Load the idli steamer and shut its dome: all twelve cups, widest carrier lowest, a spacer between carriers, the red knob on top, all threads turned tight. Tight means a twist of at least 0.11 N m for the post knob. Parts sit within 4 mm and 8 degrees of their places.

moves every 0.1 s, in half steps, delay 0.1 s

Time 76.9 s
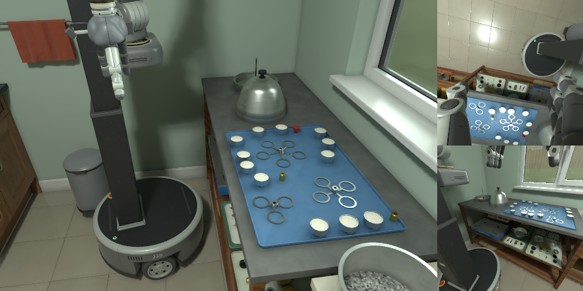C533 R430583468500600500469500595152t500408676i530590678m500590678r470590678e439472557

hold
Ri500503499r500503499
Ri500513494r500513494
Ri500520490r500520490
Ri500528483r500528483
Ri500522485r500522485
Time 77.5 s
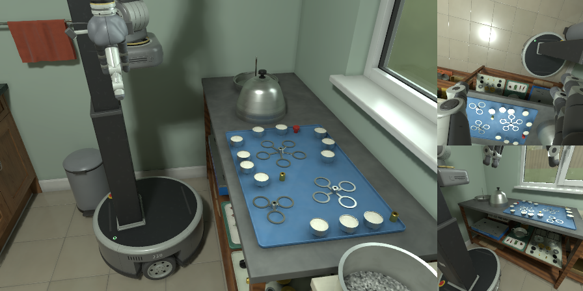C533 R430583468500600500469500595152t500408676i530611668m500590678r470611668e439472557

Ri500511491r500511491
Ri500506495r500506495
hold
hold
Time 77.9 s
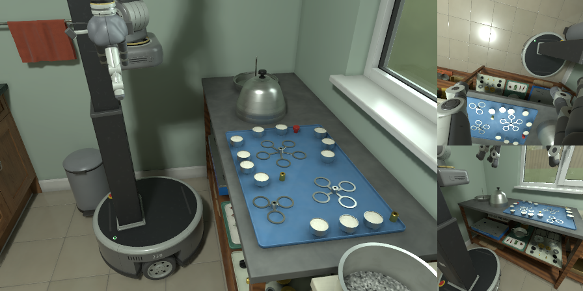C533 R430583468500600500469500595152t500407676i530624657m500590678r470624657e439472556

R500504500
R500516500e500516500
R500532500e498534501
R500544500e500544500
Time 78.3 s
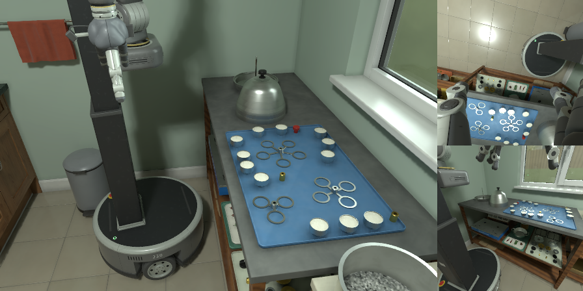C533 R430587468500600500469500595152t500407676i530625657m500590678r470625657e439476556

R500552500e505544496
R500548500e503542497
R500542500e500540500
R500536500e499540503
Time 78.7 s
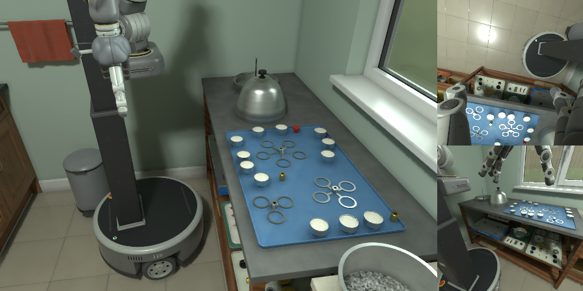C533 R430599468500600500469500595152t500407676i530625657m500590678r470625657e440485556

R501540502e499540503
R500540500e498540501
R500536500e498540501
R500526500e496538506
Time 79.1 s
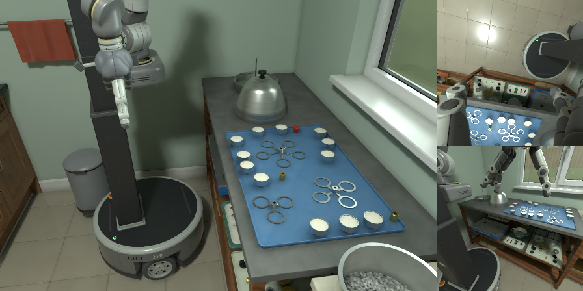C533 R430607468500600500469500595152t500407676i530625657m500590678r470625657e440494556

R500514500e496524506
hold
hold
hold
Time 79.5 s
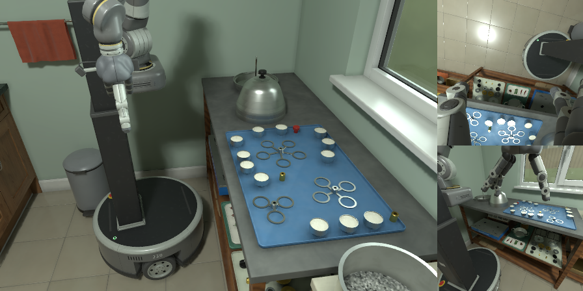C533 R430608468500600500469500595152t500407676i530625657m500590678r470625657e439497557

hold
R515506505500496500500t500502500m500498500
R533512509500490500500t500511500m500489500
R559526516499480503500t500512500m500488500
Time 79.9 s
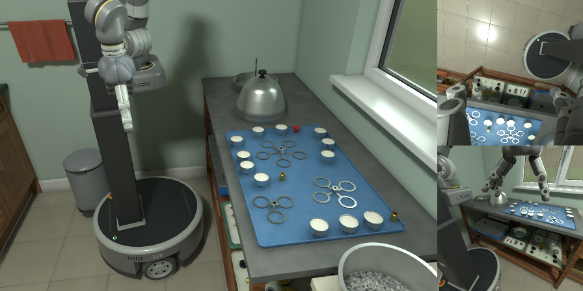C533 R433609469500600500466500594152t500411677i530625657m500586679r470625657e440497557

R579538522498470505500t500510499m500489499
R590546524498464505500t500508499m500490499
R594548522497460503500t500507500m500489500
R592548523497456503500t500507500m500488500
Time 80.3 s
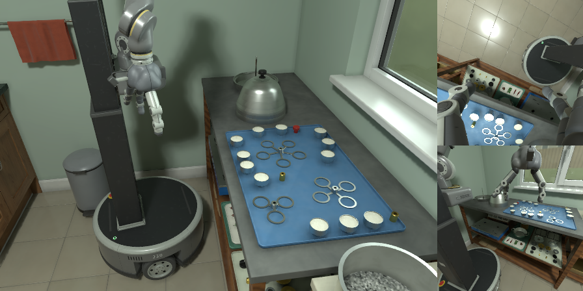C533 R455620474497600498439500579121t500424676i530625657m500569678r470625657e446499559

R592546523497452503500t500507500m500488500
R594546522496450501500t500507500m500488500
R594546522494450502500t500508499m500488500e529512498
R594546522494450502500t500508499m500488500
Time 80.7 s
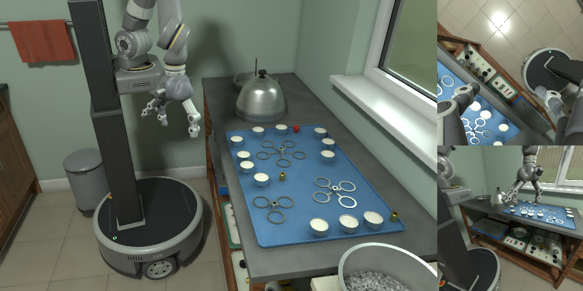C533 R473630479495600494416500555101t500431676i530625657m500556678r470625657e454502559

R594546522494450502500t500509500m500495500
R593548520494448500500t500509500m500495500
R593548520494450500500t500510500
R591548519496452500500t500510500
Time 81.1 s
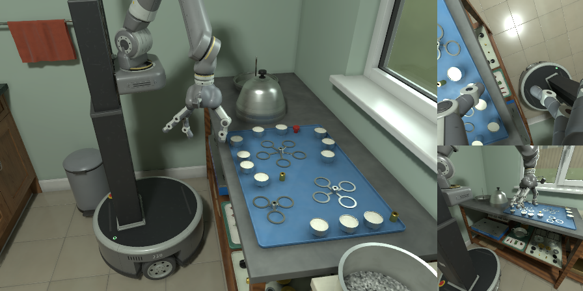C533 R493640483497599488402499518084t500441676i530625657m500549678r470625657e463507559

R591550519496454500500t500498500
R590552517495456498500t500506500i500498501m500487499r500498501
R589550516495460498500t500503500i500500499m500499500r500500499
R580548515495466498500i500501499m500502500r500501499e532534484
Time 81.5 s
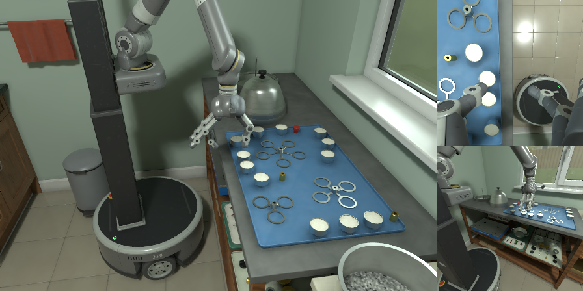C533 R516653488502599485402499481073t500447676i530623658m500543678r470623658e473514557

R567546513497472497500t500503500m500501500
R543536507497482497500t500503500m500503500
R520526503499492498500
R506514500499496498500
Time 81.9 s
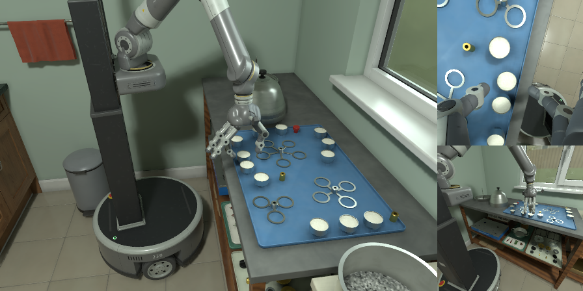C533 R524660490504599484405499470074t500449676i530625657m500546678r470625657e478520554

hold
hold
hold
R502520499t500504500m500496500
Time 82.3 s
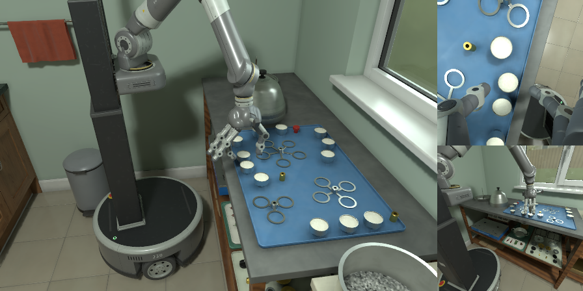C533 R524661489505598483405500469074t500450676i530625657m500547678r470625657e478520553

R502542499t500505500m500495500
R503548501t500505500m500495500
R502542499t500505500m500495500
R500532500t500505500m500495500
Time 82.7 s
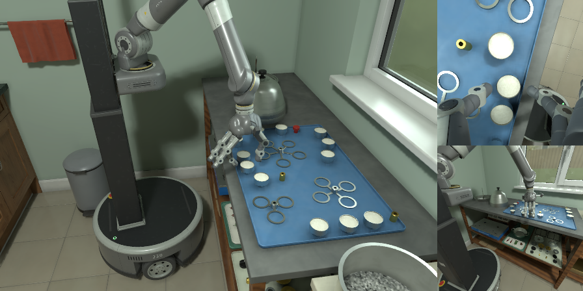C533 R525670489505598483405500469064t500454676i530625657m500542678r470625657e482526551

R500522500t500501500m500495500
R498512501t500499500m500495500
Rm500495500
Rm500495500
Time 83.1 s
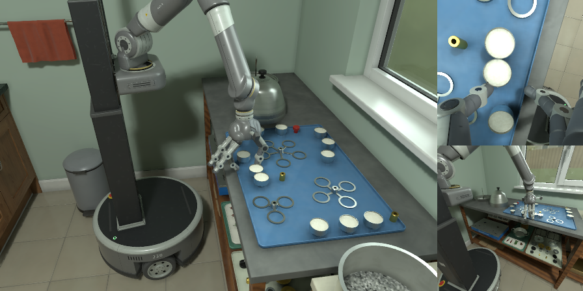C533 R525673489505598483405500469057t500455676i530625657m500536678r470625657e483528550

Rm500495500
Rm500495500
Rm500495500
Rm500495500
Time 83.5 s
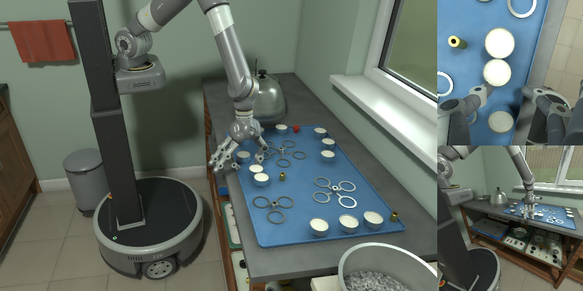C533 R525673489505598483405500469051t500455676i530625657m500529678r470625657e483528550

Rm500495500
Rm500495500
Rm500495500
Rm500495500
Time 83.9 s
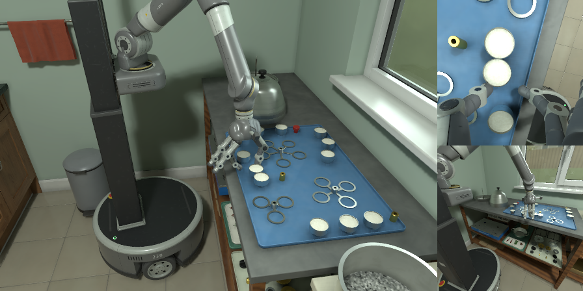C533 R525673489505598483405500469046t500455676i530625657m500524678r470625657e483528550

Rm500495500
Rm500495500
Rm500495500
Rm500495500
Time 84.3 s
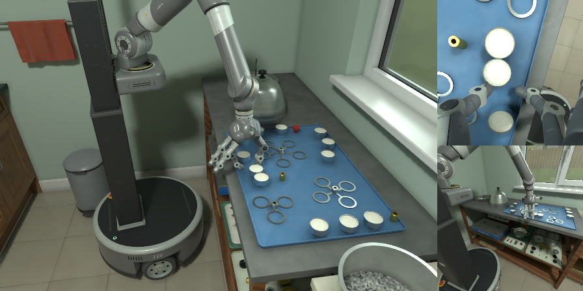C533 R525673489505598483405500469040t500455676i530625657m500518678r470625657e483528550

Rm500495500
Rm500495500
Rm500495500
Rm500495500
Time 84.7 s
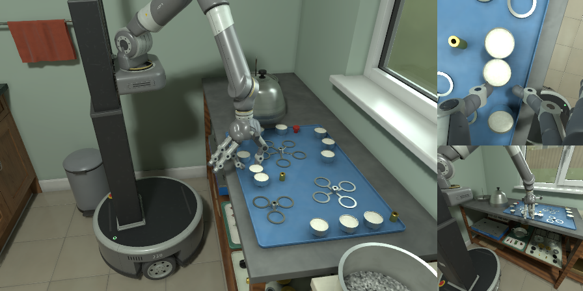C533 R525673489505598483405500469034t500455676i530625657m500512678r470625657e483528550

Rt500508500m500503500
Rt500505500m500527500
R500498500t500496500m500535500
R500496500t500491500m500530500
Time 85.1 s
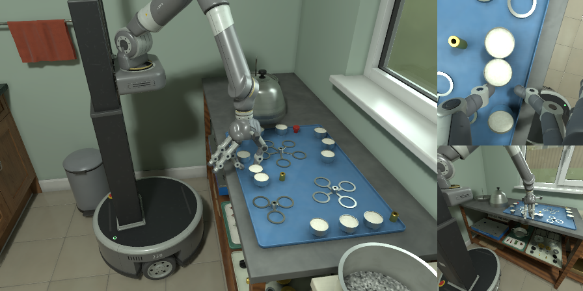C533 R525673489505598483405500469050t500458676i530625657m500531679r470625657e483528550

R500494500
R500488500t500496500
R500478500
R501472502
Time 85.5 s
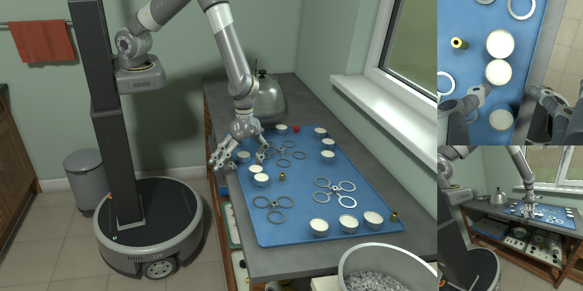C533 R525670489505598483405500469073t500451676i530625657m500547678r470625657e482526551

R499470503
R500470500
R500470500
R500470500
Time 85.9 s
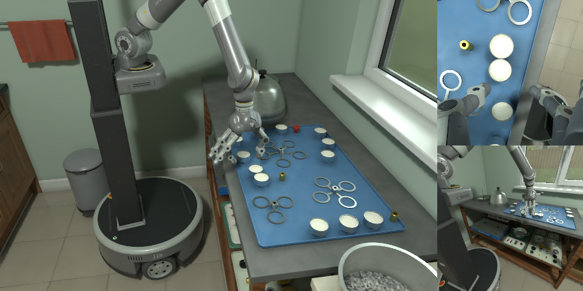C533 R525663489505598483405500469073t500451676i530625657m500547678r470625657e479522553

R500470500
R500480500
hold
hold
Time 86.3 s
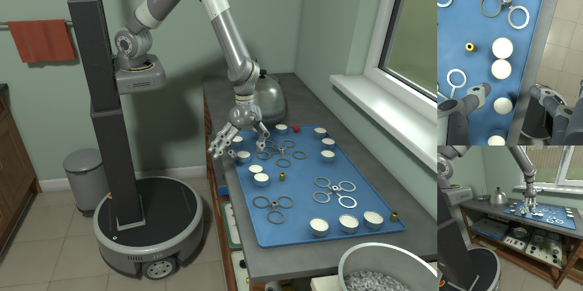C533 R525659489505598483405500469073t500451676i530625657m500547678r470625657e478520555

hold
R506496493
R516492485
R528498477
R534506470
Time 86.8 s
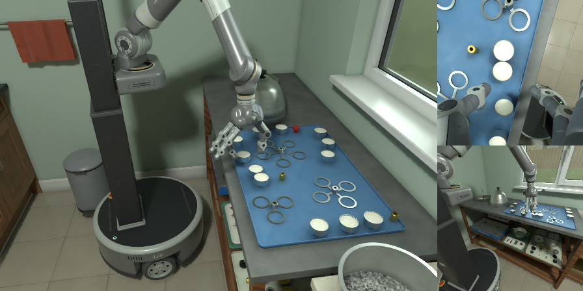C533 R527658487505598483405500469073t500451676i530625657m500547678r470625657e479522553

R528512477
R517510487
R507506495
hold
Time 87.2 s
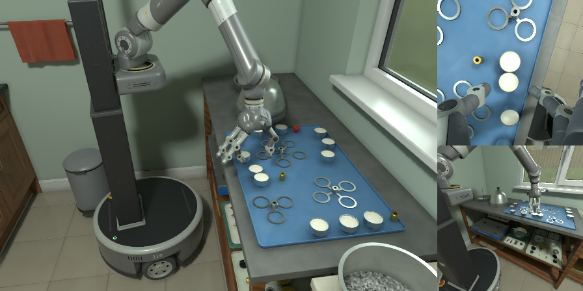C533 R532660483505598483405500469073t500451676i530625657m500547678r470625657e482526551

hold
hold
R498522501t500504500m500496500e501508487
R498544501t500505500m500495500
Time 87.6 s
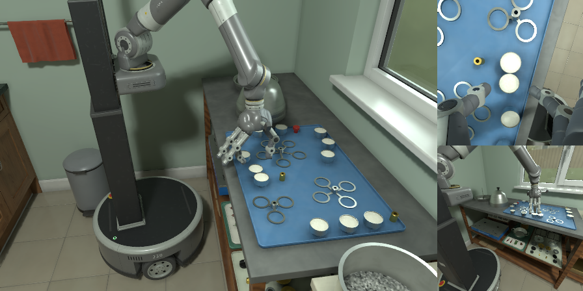C533 R532662483505598483405500469072t500451676i530625657m500547678r470625657e482527550

R500550500t500505500m500495500
R500542500t500505500m500495500
R499530503t500505500m500495500
R500520500t500505500m500495500
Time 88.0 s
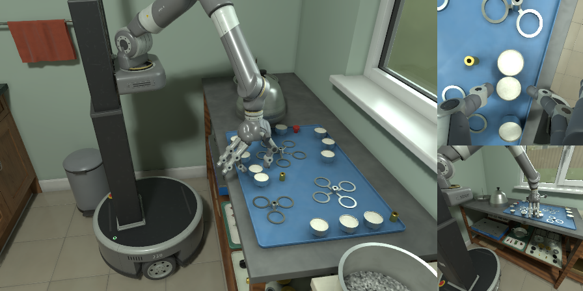C533 R532672483505598483405500469059t500458676i530625657m500540678r470625657e485532547

R500510500t500506500m500494500
R500504500t500506500m500494500
Rt500506500m500494500
Rt500506500m500494500
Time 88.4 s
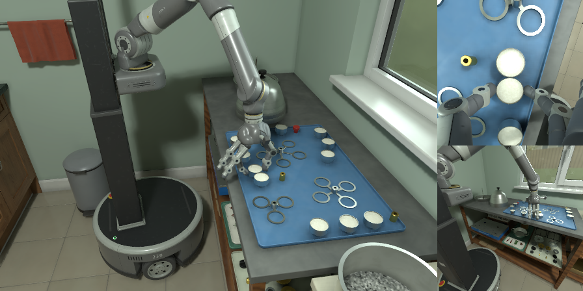C533 R532673483505598483405500469049t500463677i530625657m500535679r470625657e486533547

Rt500503499i500499501m500495499r500499501
Rt500506498i500494505m500489497r500494505
Rt500510497i500493506m500484495r500493506
Ri500492506r500492506
R501496502t500511498i500492506m500484496r500492506
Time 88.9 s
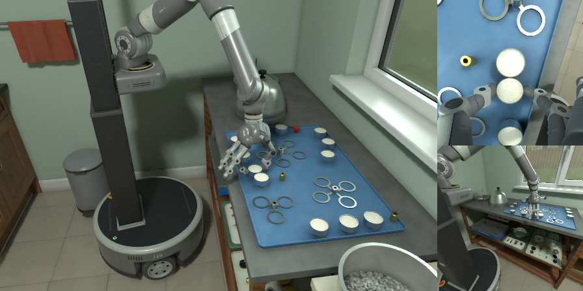C533 R532673483505598483405500469047t500464676i530618662m500533678r470618662e486533547

R502482506t500511497i500492506r500492506
R505468513i500492505r500492505
R512450532i500492505r500492505
R519442555i500492505r500492505
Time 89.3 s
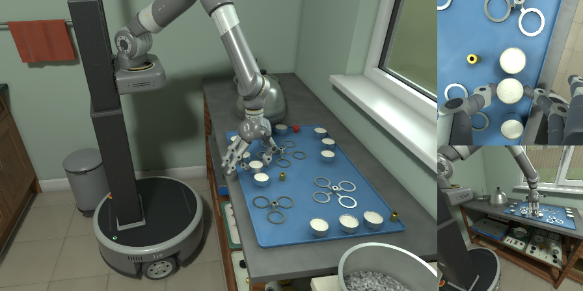C533 R533667486506598483405500469046t500464676i530608669m500534678r470608669e484528551

R528444575500494500500i500492505r500492505
R532454586500484500500i500492505r500492505
R532466584501474502500i500493504r500493504
R531478582501468502500
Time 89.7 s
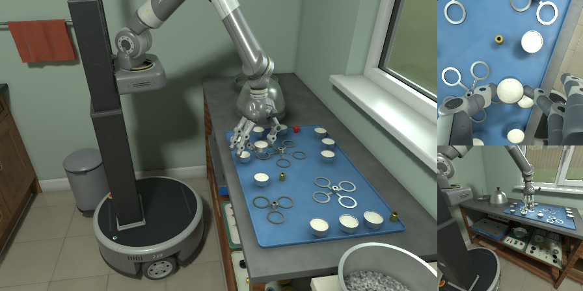C533 R540656504507598484409500458046t500464676i530599675m500534678r470599675e482520563

R530490579500464500500
R530500579500464500500e490488514
R527512582502464499500e496494512
R525520583502466499500e504500516
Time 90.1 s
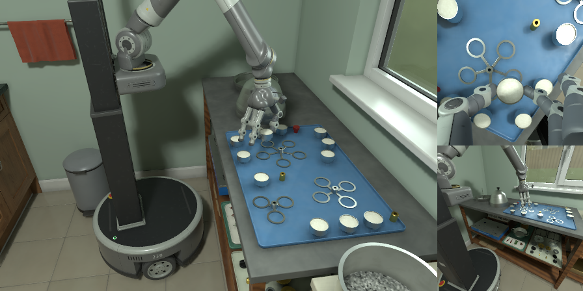C533 R546656522512598486424500435046t500464676i530597676m500534678r470597676e480517568

R520526576503476501500e511506517
R513530563500486500500e515510518
R507530536500494500500
R503524514
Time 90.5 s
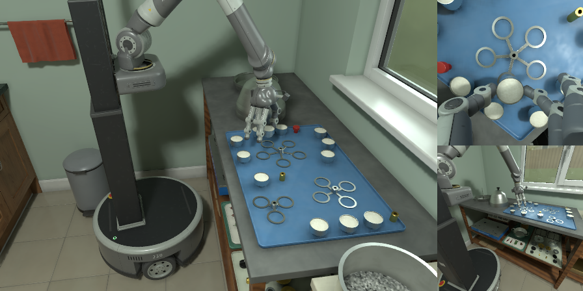C533 R549662535513598488433500426046t500464676i530597676m500534678r470597676e483519572

R500514500
hold
hold
hold
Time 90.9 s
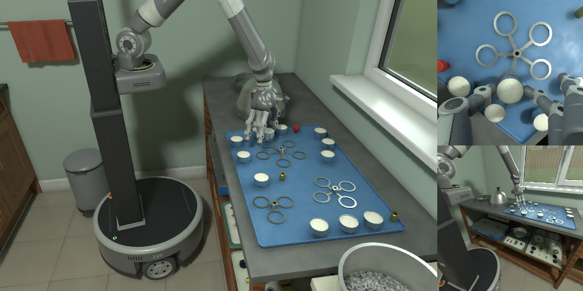C533 R549664535513599488433500426046t500464676i530597676m500534678r470597676e484520571

R502520499
R503538501
R503538501
R501526502
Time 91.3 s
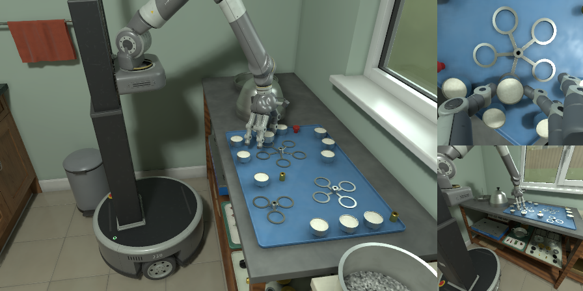C533 R550670535512599489433500426046t500464676i530597676m500534678r470597676e487524571

R498516501
R500508500
R500502500
hold
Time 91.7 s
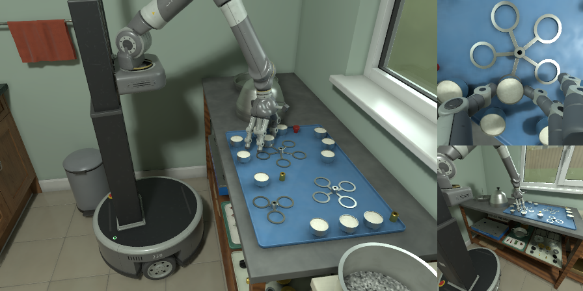C533 R550673536513599489433500426046t500464676i530597676m500534678r470597676e488525570

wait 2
R500502500t500505499m500492498
Rt500501500m500499500
R500498500t500498500m500501500
R500494500t500497500m500502500
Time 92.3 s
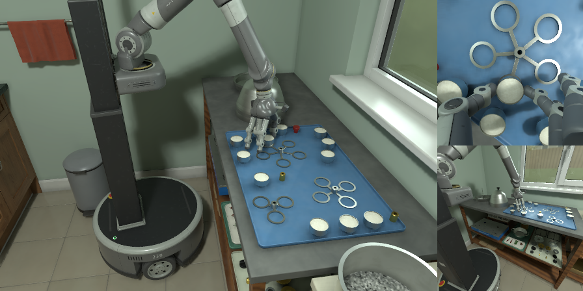C533 R550673535513599489433500426050t500462676i530597676m500536678r470597676e488525570

R500486500t500496500m500503500
R498476501t500492500i500508496m500508500r500508496
R487458500t500489500i500516491m500511500r500516491
R473444502t500491500i500516490r500516490
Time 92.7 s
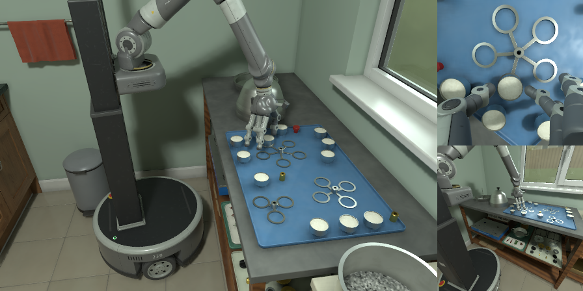C533 R548666536513598488433500426067t500454676i530608670m500544678r470608670e485522571

R447444501i500512492r500512492
R421452500i500509493r500509493
R407460497i500510492r500510492
R405470493i500505495r500505495
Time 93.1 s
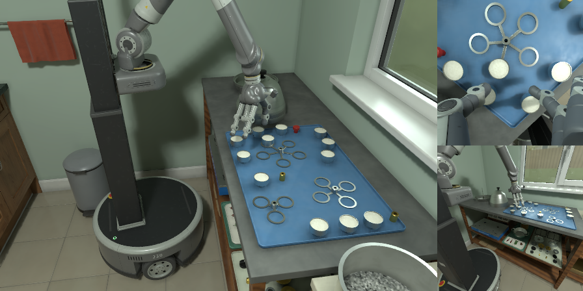C533 R531656535513598488433500426073t500451676i530620661m500547678r470620661e472509573

R416496493i500505496r500505496
R431520494i500504496r500504496
R458528497
R478524500
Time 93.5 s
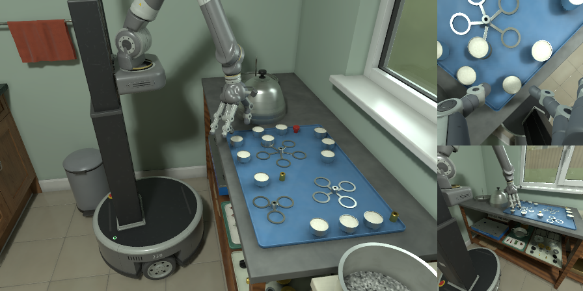C533 R518658534513598489433500426073t500451676i530624658m500547678r470624658e466506570

R492514501
hold
hold
R500522500t500504500m500496500
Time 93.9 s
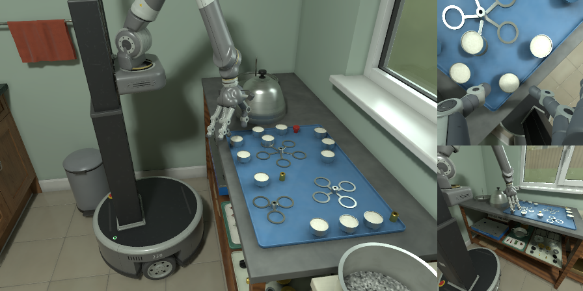C533 R517660534513599489433500426073t500451676i530625657m500547678r470625657e467506569

R500544500t500505500m500495500
R500550500t500505500m500495500
R500540500t500505500m500495500
R500530500t500505500m500495500
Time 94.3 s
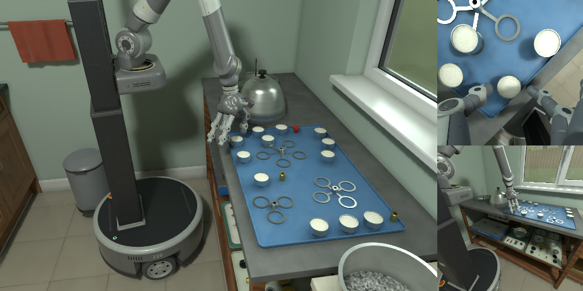C533 R517671534512599489433500426062t500456676i530625657m500541678r470625657e474512566

R500522500t500505500m500495500
R500512500t500505500m500494500
Rt500505500m500494500
Rt500505500m500494500
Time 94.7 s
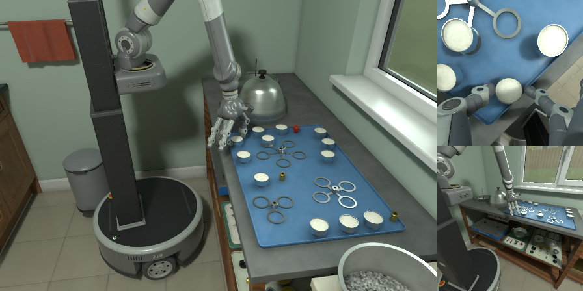C533 R517673534513599489433500426052t500461676i530625657m500536679r470625657e476514564

Rt500505500m500494500
Rt500502499m500496499
Rt500505498i500496503m500491497r500496503
Rt500509498i500493506m500485496r500493506
Rt500510498i500492506m500485496r500492506
R500498500t500511498i500492506m500485496r500492506
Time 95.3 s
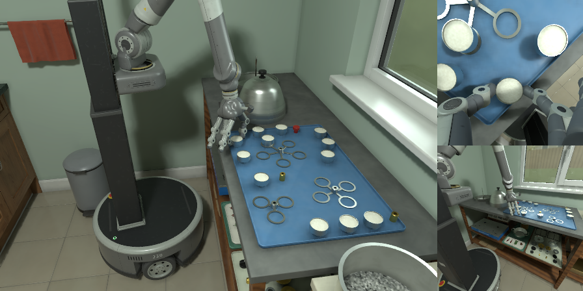C533 R517673534513599489433500426047t500463676i530619662m500533678r470619662e476514564

R504488500i500492506r500492506
R513474500i500492505r500492505
R530460499i500492505r500492505e484484515
R549452499i500492505r500492505
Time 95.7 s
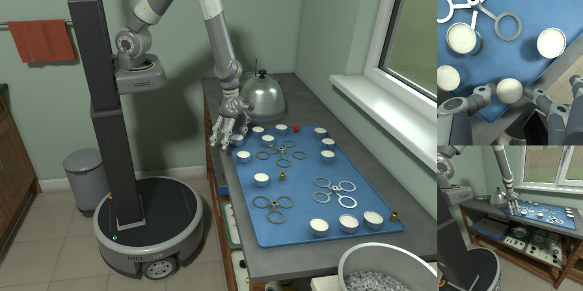C533 R519669534513599489433500426046t500463676i530610668m500533678r470610668e473512567

R570448497i500492504r500492504
R581450499i500493504r500493504
R588460501i500493504r500493504
R592472500
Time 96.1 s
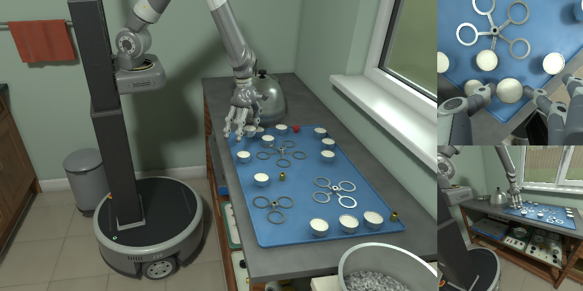C533 R535658534513599488433500426046t500463676i530601673m500533678r470601673e475512572

R596488500i500494503r500494503
R597500502
R594512505e549548499
R589520505
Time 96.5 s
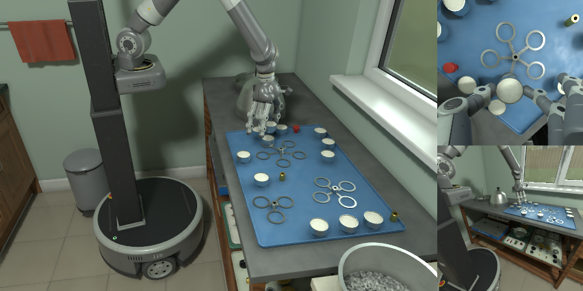C533 R559657535512599489433500426046t500463676i530595676m500533678r470595676e485521573

R574526502
R556528502
R530526501
R511520500
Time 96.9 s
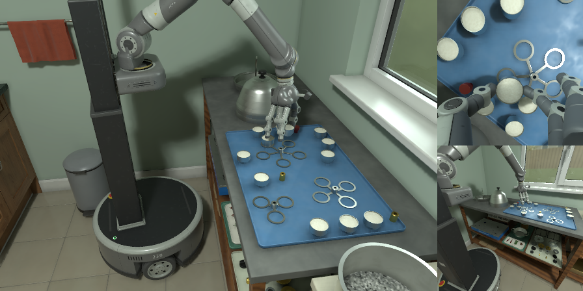C533 R571662535512599489433500426046t500463676i530595676m500533678r470595676e493531573

R502510499
hold
R498500501
hold
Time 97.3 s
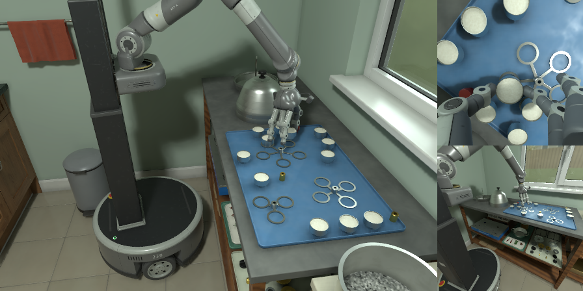C533 R571664535512599489433500426046t500463676i530595676m500533678r470595676e494532573

R500502500
R502518499
R502534499
R502536499
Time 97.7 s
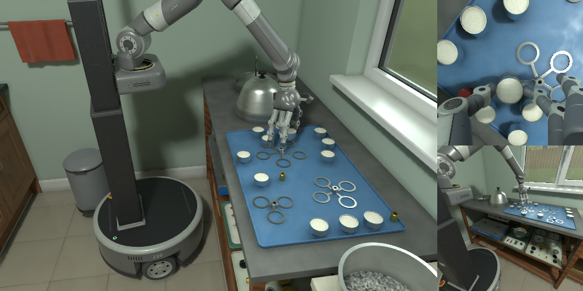C533 R572667535513599489433500426046t500463676i530595676m500533678r470595676e495534572

R500526500
R498514501
R499508503
R501504502
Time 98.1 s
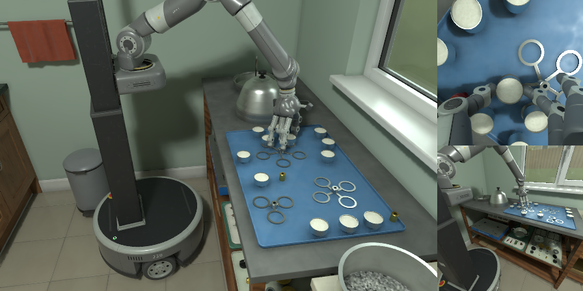C533 R572672535513599489433500426046t500463676i530595676m500533678r470595676e497537572

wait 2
R500500500t500508498m500488497
Rt500503499m500496499
Rt500499500m500501500
R500494500t500498500m500502500
R500486500t500497500m500503500
